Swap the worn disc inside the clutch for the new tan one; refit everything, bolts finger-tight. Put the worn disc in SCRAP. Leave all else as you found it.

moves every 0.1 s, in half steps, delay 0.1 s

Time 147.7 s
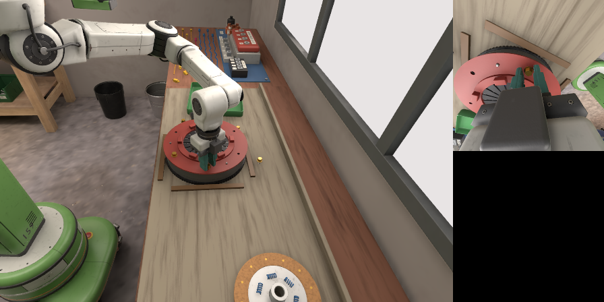C542 R493646393500600500411500455023e451573463

R500498500500606500500
R498498501500606500500
R500500500500606500500
R499500498502606499500e509476498
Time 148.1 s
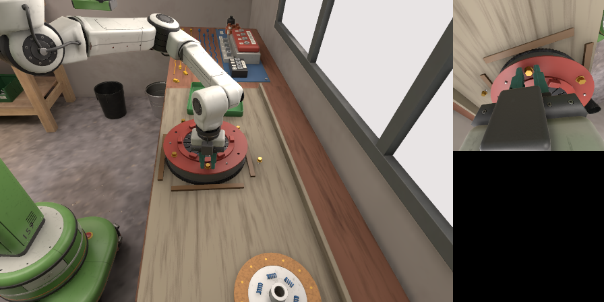C542 R493646393500600500405500530023e452568463

R499500498500598500500e504488499
R500498500500564500500
hold
hold
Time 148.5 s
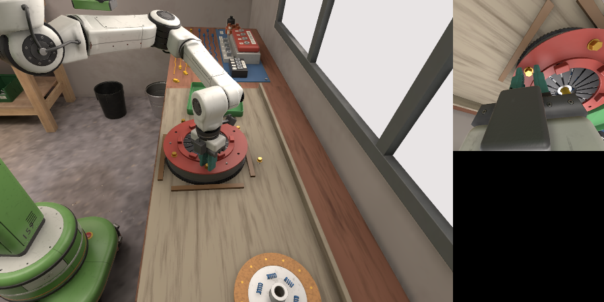C542 R493646393500600500422500563023e453567462

hold
R498500501500500500485
hold
hold
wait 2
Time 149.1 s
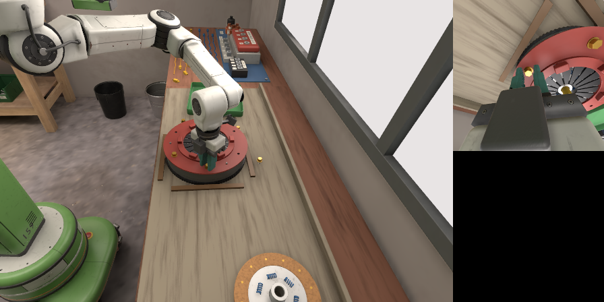C542 R493646393500600500422500563014e453567462

hold
R500500500500476500500
R500500500500436500500
R500498500500404500500
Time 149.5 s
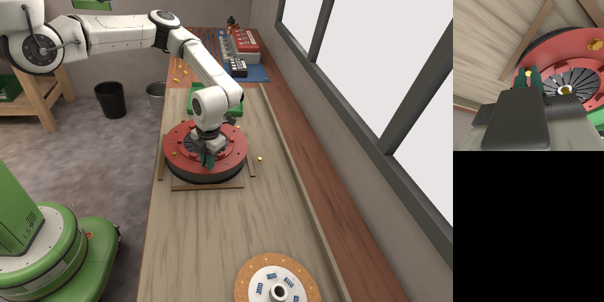C542 R493646393500600500415500553013e452568463

R500498500500394500500
R500498500500392500500e491524502
R500498500500392500500
R500498500500392500500
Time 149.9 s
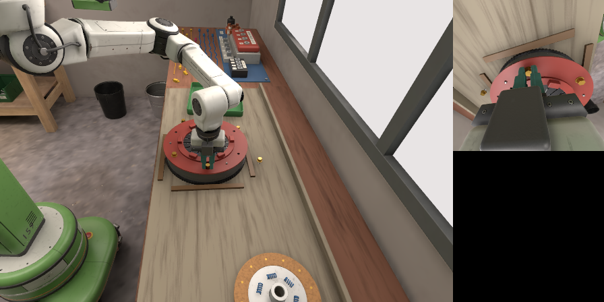C542 R493646393500600500404500471013e451574463

R500498500500392500500e490526501
R500498500500392500500
R500498500500392500500
R500498500500392500500e489530499
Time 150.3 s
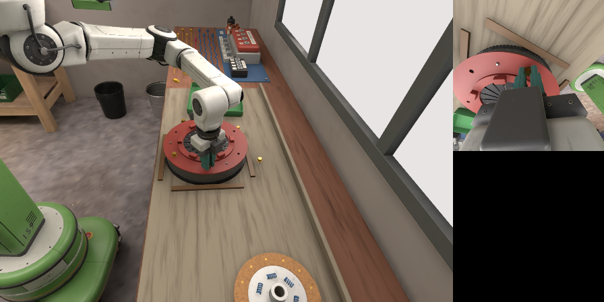C542 R493646393500600500444500417013e448580462

R500498500500392500500
R499498498500392500500
R499498498499392498500e488532495
R499498498499392498500
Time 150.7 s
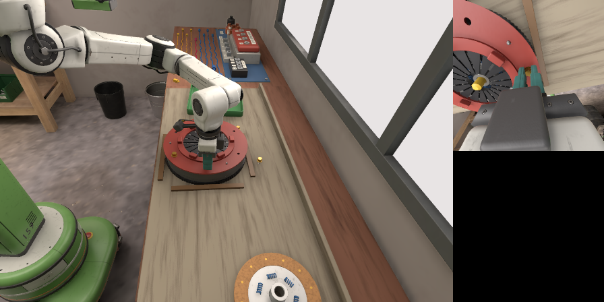C542 R493646393500600500518500402013e446587461

R500498500500392500500
R500498500500392500500e488536489
R499496498500392500500
R499496498500392500500e491524492
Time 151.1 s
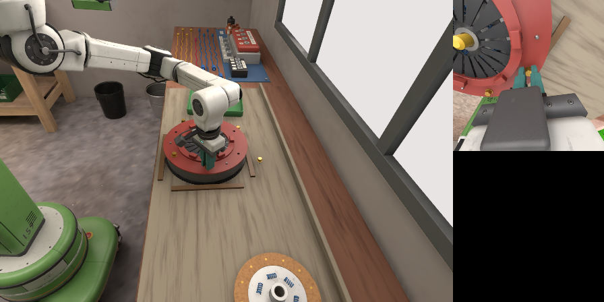C542 R493646393500600500582500443013e444595459

R499494498499392498500e496508498
R500494500499416498500
R500498500500456500500
hold
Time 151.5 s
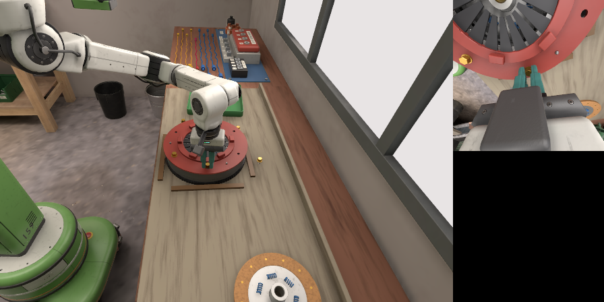C542 R493645393501600500600499505013e443597458

hold
hold
R500490500
R499478498
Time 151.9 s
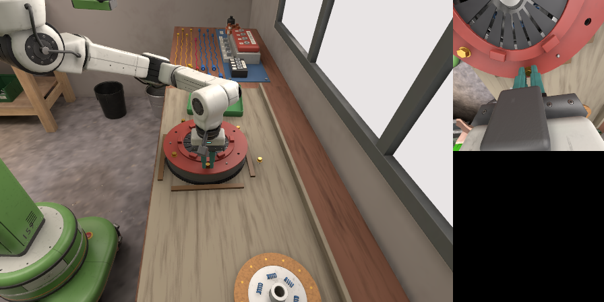C542 R493644393500600500600500507013e443597458

R499466498e511478507
R502464499500502500500e518462509
R512468493500510500500e528448508
R529476481500522500500e539454493
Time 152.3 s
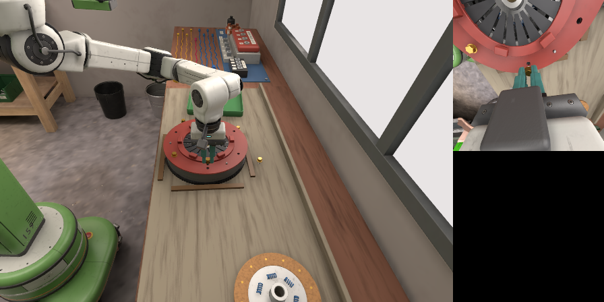C542 R493638392500600500600500504013e447590459

R553486466500538500500e554468471
R572496455500548500500e564474454
R579504451500552500500e566476445
R575512453499554498500e557484444
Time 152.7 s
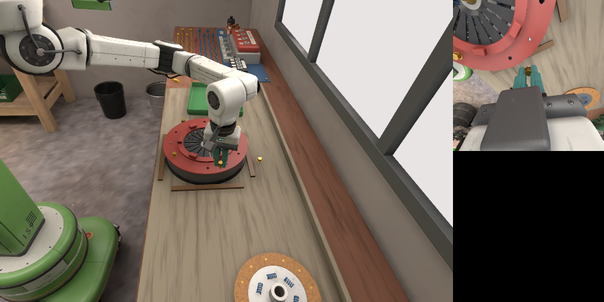C542 R507637384500600500596500473013e459584451

R553534466499554498500e536498459
R527556482499552498500
R509568495500544500500
R502568499500532500500e490540488
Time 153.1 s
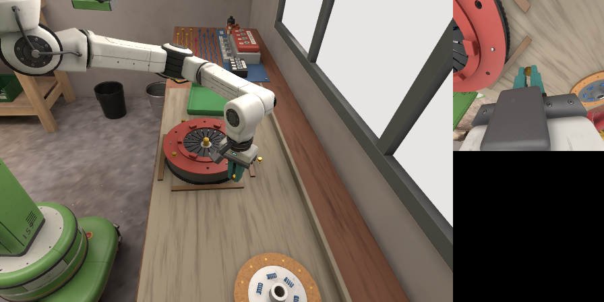C542 R514647379500600500580500441013e464586445

R500564500500518500500e488540489
R500556500e489530493
R498538501
R500520500
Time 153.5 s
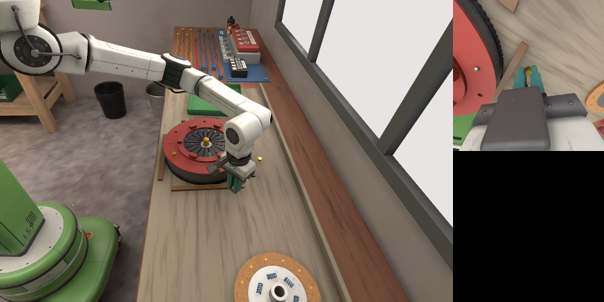C542 R514658379500600500575500434013e462592443

R500508500
hold
hold
R498500501500500500511
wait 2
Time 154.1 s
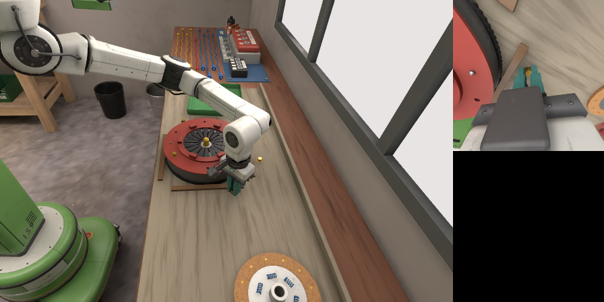C542 R514659379500600500575500434013e462593443

hold
hold
hold
R500496500
R500488500
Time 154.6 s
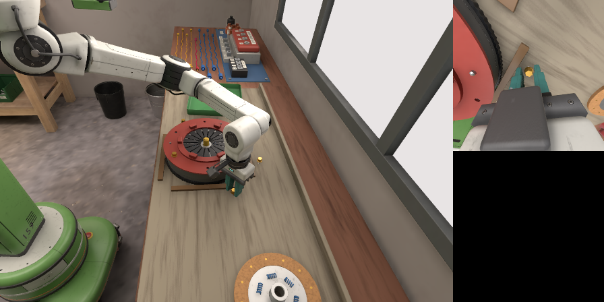C542 R514659379500600500575500434024e462593443

R500476500500502500500
R500464500500520500500
R500454500500544500500
R499448498500574500500e512454514
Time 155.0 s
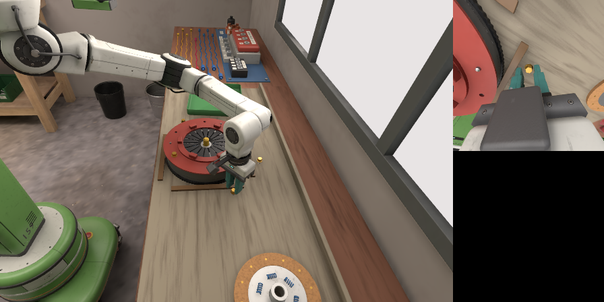C542 R514654379500600500569500427024e463589444

R497448500500596500500e513450512
R488452505500606500500e505452519
R476458512500608500500e495460525
R461470522500608500500e483466535
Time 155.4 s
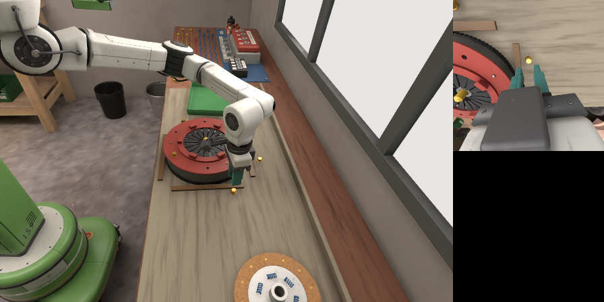C542 R513644380500600500508500400024e464579448

R447482527500608500500e471472546
R435492534500608500500e460478552
R427496538501608502500e456476553
R424500540501608502500e452478551
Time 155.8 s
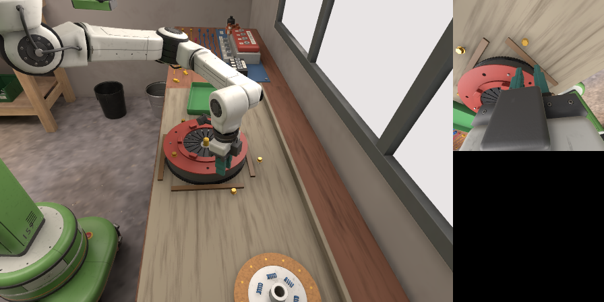C542 R501640386501600500435500424024e456574458

R424500540500608500500e449476548
R424502540500608500500e446474548
R423500539501608502500
R423502539501606502500e437496543
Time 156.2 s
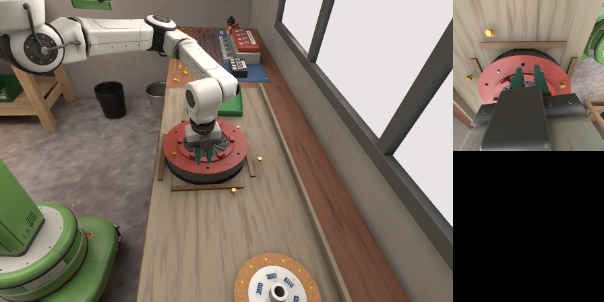C542 R483641395501600500400501501024e445568468

R426500539500606500500e430502541
R432502537500608500500e427514535
R440502532501608502500e439502530
R452508524501608502500e451506520
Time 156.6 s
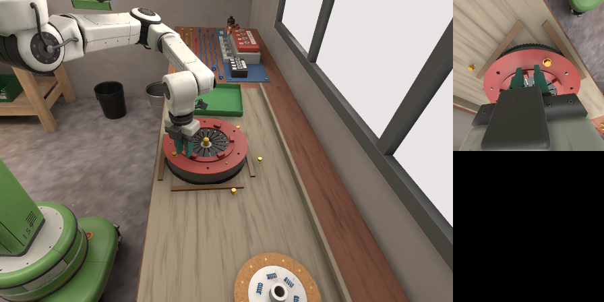C542 R469641403501600500429501571024e431570476

R466510518501604502500e463504515
R479514510500588500500
R490518503500564500500
R497520503500534500500
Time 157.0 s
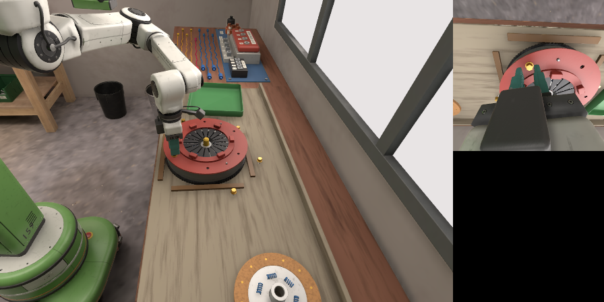C542 R464643406501600500480500598024e426569478

R500518500500512500500
hold
hold
R500500500
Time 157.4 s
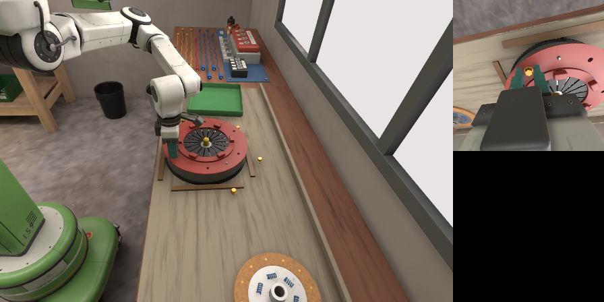C542 R464647406501600500489500599024e426570477

hold
hold
R500500500500500500484
hold
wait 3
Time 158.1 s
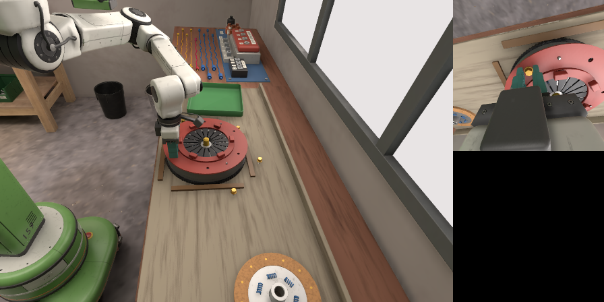C542 R464647406501600500489500599013e426570477

hold
hold
hold
R500498500500476500500
R500498500500432500500
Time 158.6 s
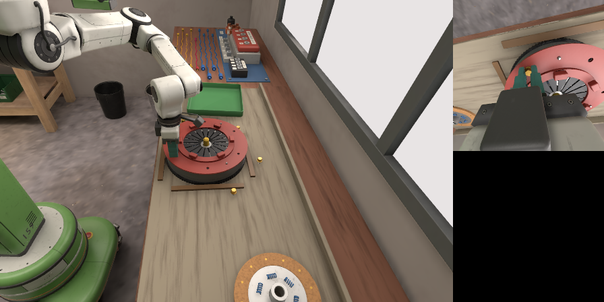C542 R464647406500600500484500599013e426571477

R500498500500398500500
R500498500500386500500
R500498500500386500500
R500498500500386500500
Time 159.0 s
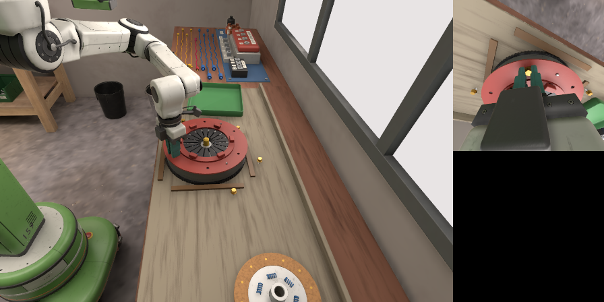C542 R464647406500600500414500551013e421581476

R500498500500386500500
R500498500499386498500
R500498500499386498500
R498498501500386500500
